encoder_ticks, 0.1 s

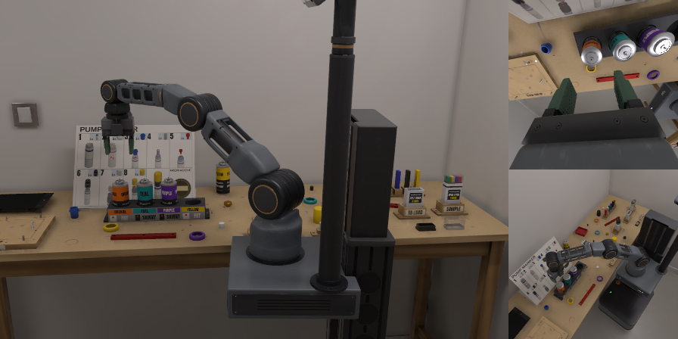R joints 35 47 44 0 88 49, 548 -336 232, 1 0 -100, -99 -12 -1, 62. Torso joints 492. Base. Camera 131 1247 647, -1 -96 -29, -100 1 1
2443,2586,2548,2053,3055,2600,62,492,0,0,2048

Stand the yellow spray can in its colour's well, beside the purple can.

2470,2551,2522,2054,3122,2574,66,492,0,0,2048
